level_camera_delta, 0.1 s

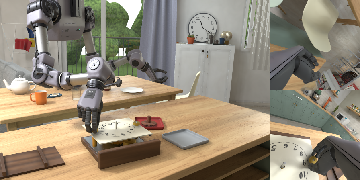R -134 355 897, 0 100 0, -16 0 -99, 23, tips 14 26 124, 22 64 125, 5 65 125, -12 43 56, -28 40 51. L 197 303 1704, 96 -4 26, -4 -100 -1, 17, tips 15 -31 124, 22 -62 125, 5 -63 125, -12 -63 121, -32 -64 109. Base. Camera 1301, 1 23 97, 100 -2 0

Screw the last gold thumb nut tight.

R500500500500442500505t500498500i500503500m500503500r500500500l500499500 L500500499500500500499t500500500i500500500m500499500r500500500l500501499
